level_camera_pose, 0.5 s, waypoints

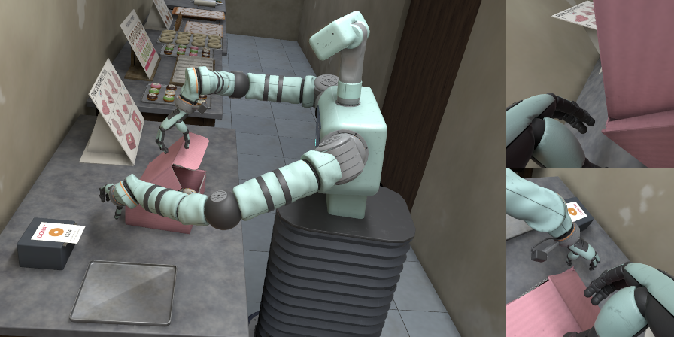R -142 630 1261, 26 97 -2, -95 25 -18, 46, tips 13 10 104, 18 69 105, 3 69 105. L -314 822 1208, -20 95 24, 62 31 -72, 57, tips 13 -5 105, 18 -74 106, 3 -74 105. Base. Camera 1676, 6 47 88, 99 -13 0
R464657565526597498405525482046t500500500i500500500m500500500 L421705552480595524562531428057t500500500i500500500m500500500 B500500500

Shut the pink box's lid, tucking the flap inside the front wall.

R467663565515599499403515482046 L432705551480595523562531427057i500499499
